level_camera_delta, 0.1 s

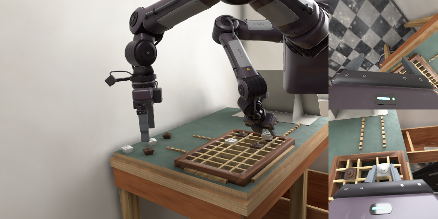R 386 374 1112, 49 69 53, 74 0 -68, 37. L -61 226 763, 0 100 0, 8 0 100, 110. Base. Camera 462, -2 22 98, 100 8 0

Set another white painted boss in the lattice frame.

R500502500500500500490 L500500500500500500500 B500500500
